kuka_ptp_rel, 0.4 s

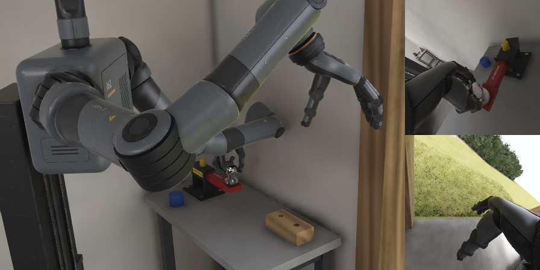R joints 63 62 -30 101 -117 92 -139, 583 -161 1413, 0 0 -100, 100 0 0, 96, tips 17 -13 122, 29 106 123, 6 107 125, -18 107 121. L joints 30 4 58 66 -46 -115 135, 338 536 1018, -1 0 -100, 100 9 -1, 47, tips 17 -15 124, 26 -78 125, 6 -78 125, -13 -40 66. Torso joints 926. Base. Camera 428 -1072 1713, -10 94 -33, 99 9 -7

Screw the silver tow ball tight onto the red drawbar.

R: PTP_REL {A1 -0.12, A2 0.25, A3 0.19, A4 0.43, A5 0.15, A6 0.10, A7 0.18}
L: PTP_REL {A1 -4.92, A2 -3.47, A3 -5.63, A4 6.54, A5 -1.63, A6 3.94, A7 -11.21}
L: GRIP(41.1)
L: SET_index({index_x -0.2, index_y 4.9, index_z 0.0})
L: SET_middle({middle_x 0.0, middle_y 5.4, middle_z -0.1})
